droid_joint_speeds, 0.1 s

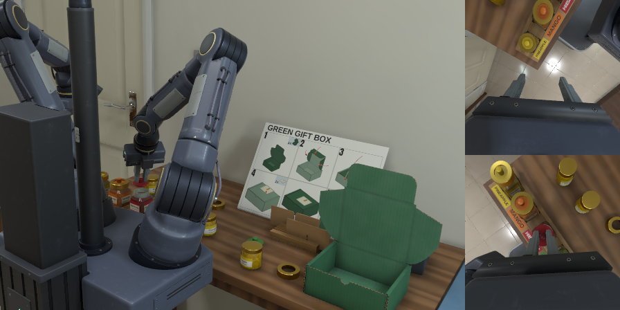R joints -37 46 26 113 -65 30 51, 302 179 140, 21 38 -90, 87 -50 0, 14. L joints 21 -17 -11 120 -22 67 -88, 230 400 241, 0 0 -100, -89 -45 0, 70. Torso joints 541. Base. Camera -708 -857 686, 78 54 -31, 58 -81 4

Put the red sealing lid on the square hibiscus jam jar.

[-0.07, 0.06, -0.12, 0.03, -0.13, -0.11, 0.13, 0.93, 0.00, 0.00, 0.00, 0.00, 0.00, 0.00, 0.00, 0.36, 0.000, 0.000, 0.000, 0.00]
